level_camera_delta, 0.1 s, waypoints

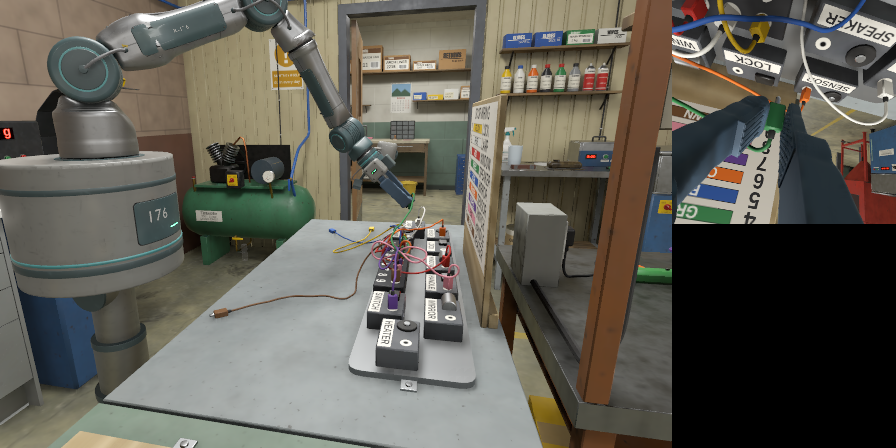R 196 225 1093, 67 73 -15, 23 -2 97, 16. Base. Camera 1237, 0 25 97, 100 2 0

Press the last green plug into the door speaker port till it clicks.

R497531510504497498485 B500500500
